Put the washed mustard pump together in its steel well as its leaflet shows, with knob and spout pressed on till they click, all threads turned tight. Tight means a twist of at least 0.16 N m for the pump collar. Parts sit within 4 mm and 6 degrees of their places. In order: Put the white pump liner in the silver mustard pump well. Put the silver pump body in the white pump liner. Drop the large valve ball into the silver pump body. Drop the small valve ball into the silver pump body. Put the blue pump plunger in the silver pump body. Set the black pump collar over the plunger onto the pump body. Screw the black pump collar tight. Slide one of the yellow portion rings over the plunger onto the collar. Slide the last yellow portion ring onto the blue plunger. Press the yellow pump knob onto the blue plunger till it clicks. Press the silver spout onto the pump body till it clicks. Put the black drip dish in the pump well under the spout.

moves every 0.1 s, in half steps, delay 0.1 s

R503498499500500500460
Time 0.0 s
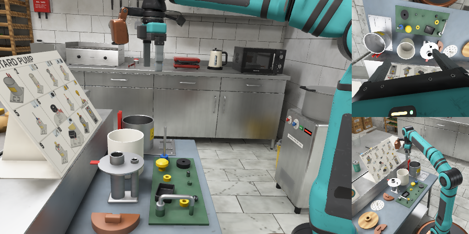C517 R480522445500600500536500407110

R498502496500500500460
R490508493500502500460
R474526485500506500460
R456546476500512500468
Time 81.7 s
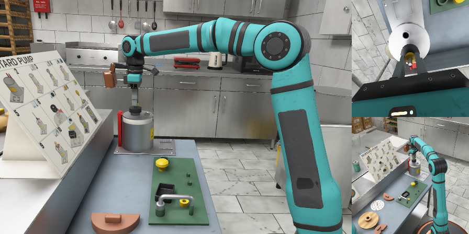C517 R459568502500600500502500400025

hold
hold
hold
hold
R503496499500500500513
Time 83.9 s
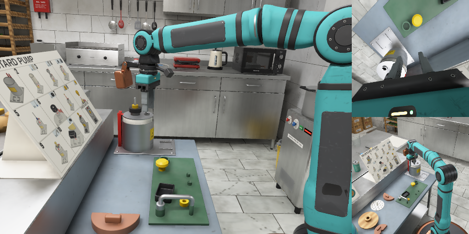C517 R477563465500600500466500406042

R564534375500534500500
R563534374500534500500
R563534374500534500500
R562534375500534500500
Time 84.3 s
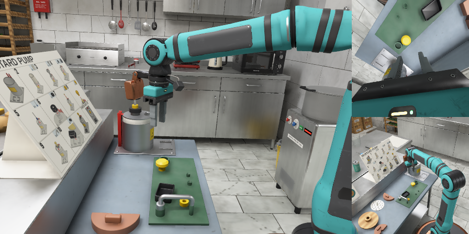C517 R487569445500600501448501415042

R563534376498534499500
R562534375497534501500
R562536375497534501500
R562540375499534502500
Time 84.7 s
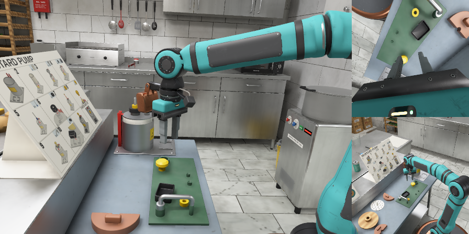C517 R496575425500600501432500426042

R559552383500534500500
R553570396500534500500
R541588421498530499500
R525602452497524501500
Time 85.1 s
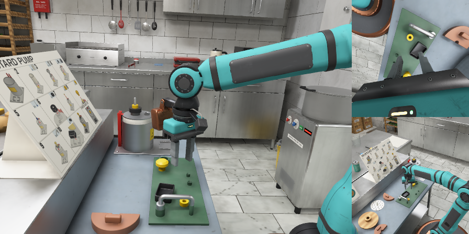C517 R506584406500600501419501441042

R513598477
R506578492499508502500
R504550498
hold
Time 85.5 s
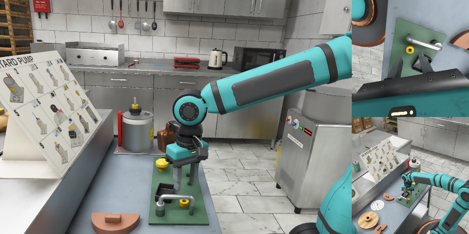C517 R508600402500600500415500448042

R502508501500500500500
hold
hold
hold
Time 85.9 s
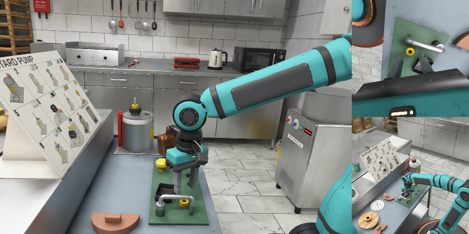C517 R508602402500600500415500448042

hold
hold
R502500501
hold
hold
R500498500
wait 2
R502510501
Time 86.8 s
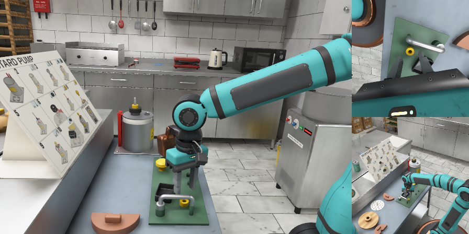C517 R508602402500600500415500448042

R502524501
R503542502
R502552501
R502550501
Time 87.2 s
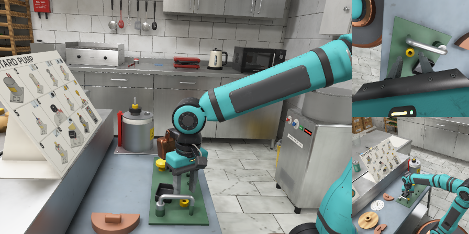C517 R508605402500600500415500448042

R502540501
R502522501
hold
hold
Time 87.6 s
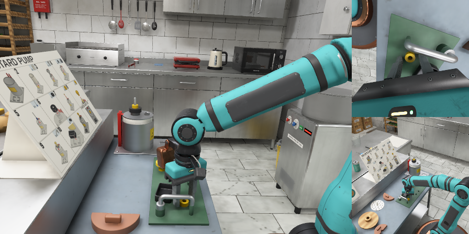C517 R508613402500600500415500448042

hold
R503498499500500500480
hold
hold
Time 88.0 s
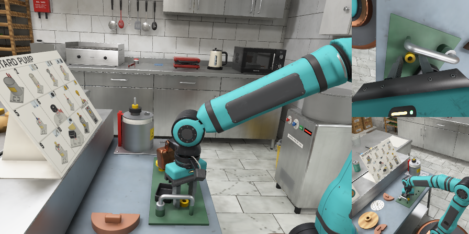C517 R508613402500600500415500448032

R500498500500500500495
R500496500
R500486500
R502470501
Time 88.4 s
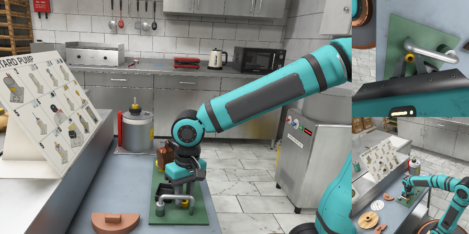C517 R508613402500600500415500448025

R497442512500494500500
R489418527500488500500
R474410557500478500500
R461416584500472500500
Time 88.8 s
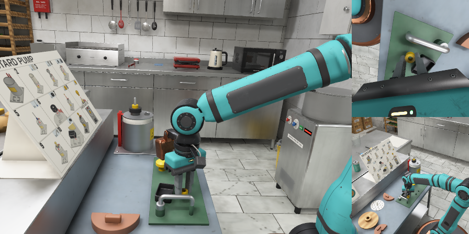C517 R506604405500600500417500445025

R452426605500468500500
R448432614500466500500
R447434619502464501500
R446434620502464501500
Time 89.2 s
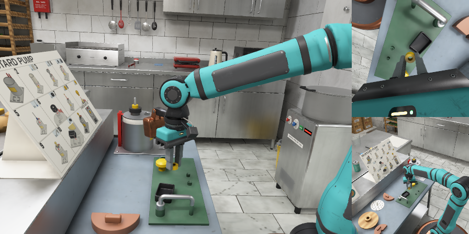C517 R498591421500600499428500431025

R444434619502464501500
R446434618501464498500
R446436618501464498500
R446436618502466501500
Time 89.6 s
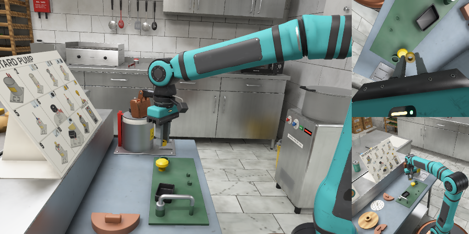C517 R489581440500600499444500417025

R446436618502466501500
R446434618502464501500
R446434618500464500500
R447434619500464500500
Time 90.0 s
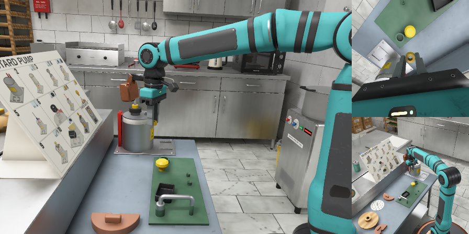C517 R480571460500600500461500408025

R447434616500466500500
R447434616502466501500
R447434616502464501500
R447436616502464501500
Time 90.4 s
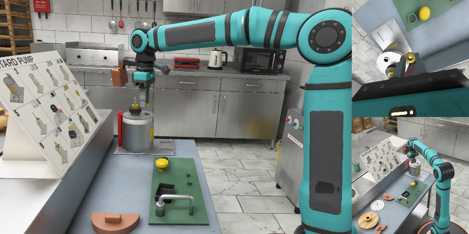C517 R470560479500600499480499402025

R450438611500466500500
R454444601500472500500
R464454579500480500500
R475466555
